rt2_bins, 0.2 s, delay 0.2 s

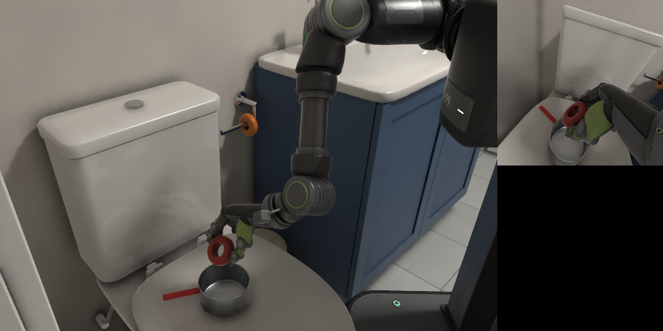R 508 45 146, 40 22 -89, 60 -79 8, 49, tips 17 17 113, 26 83 113, 7 83 114, -12 48 56, -26 45 51. Camera 434 637 674, 4 -86 -50, -100 -4 -1

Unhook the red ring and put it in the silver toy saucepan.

0 128 127 121 130 126 128 149 128 128 128 128 128 128 128 128 128 128 128 128 128 128 128
